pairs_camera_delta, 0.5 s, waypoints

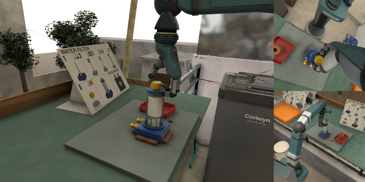R 57 -16 568, -48 61 63, 57 76 -30, 28, tips 13 26 124, 23 68 96, 5 71 100. Base. Camera 351, 4 -95 -32

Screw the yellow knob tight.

position x=+0 y=+0 z=+1 rotation rx=-0.1 ry=+3.3 rz=+1.2 grip=-17 thumb thumb_x=+1 thumb_y=+16 thumb_z=-3 index index_x=+0 index_y=+1 index_z=+0 middle middle_x=+0 middle_y=-1 middle_z=+1 | base forward=+0 left=+0 turn_left=+0.0
